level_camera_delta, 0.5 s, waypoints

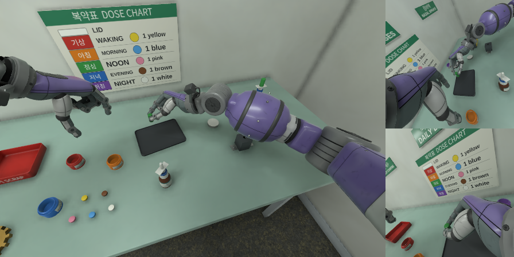R -133 352 385, -79 54 -29, -35 -1 94, 3, tips 15 33 124, 16 57 125, 6 44 64, -10 42 56. L -240 269 276, 0 100 0, -50 0 -86, 47, tips 15 -4 125, 15 -89 125, 6 -44 74, -10 -40 66. Base. Head -16 47. Camera 1322, 0 73 68, 100 0 0

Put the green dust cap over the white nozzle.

R540460390499472500497t501510497i502491497m500501499r500500500 L500500501500500500499t500499500i500500500m500500499r500500500 B500500500 E500500
